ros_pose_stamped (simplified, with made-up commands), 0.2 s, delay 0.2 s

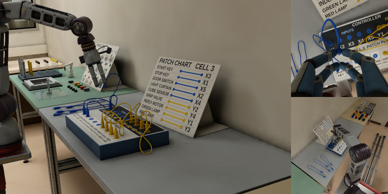R 730 -258 192, 22 -5 -97, -28 -96 -1, 8, tips 18 -12 146, 18 12 146, -18 5 146, -18 -7 146. Base. Camera 219 -1824 510, 41 88 -23, 90 -43 -6
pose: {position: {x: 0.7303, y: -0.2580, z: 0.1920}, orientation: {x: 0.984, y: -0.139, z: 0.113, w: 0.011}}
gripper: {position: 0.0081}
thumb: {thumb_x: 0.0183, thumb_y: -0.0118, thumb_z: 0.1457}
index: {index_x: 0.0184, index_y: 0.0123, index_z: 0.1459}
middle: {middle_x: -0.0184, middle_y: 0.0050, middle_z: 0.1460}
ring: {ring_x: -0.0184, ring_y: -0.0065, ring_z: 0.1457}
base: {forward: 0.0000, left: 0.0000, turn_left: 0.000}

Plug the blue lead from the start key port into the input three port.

pose: {position: {x: 0.7710, y: -0.3151, z: 0.1390}, orientation: {x: 0.955, y: -0.124, z: 0.265, w: 0.038}}
gripper: {position: 0.0000}
thumb: {thumb_x: 0.0183, thumb_y: -0.0059, thumb_z: 0.1433}
index: {index_x: 0.0184, index_y: 0.0035, index_z: 0.1425}
middle: {middle_x: -0.0184, middle_y: -0.0046, middle_z: 0.1414}
ring: {ring_x: -0.0184, ring_y: 0.0026, ring_z: 0.1416}
